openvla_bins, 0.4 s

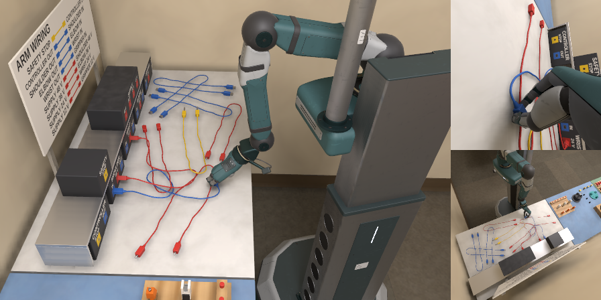R -33 108 1386, -31 41 86, -80 38 -47, 4, tips 16 33 125, 16 59 125, 6 44 69. Base. Camera 1814, 1 -75 -66

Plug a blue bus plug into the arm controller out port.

129 129 128 171 69 133 0 128 128 128 128 128 128 128 128 128 128 128 128
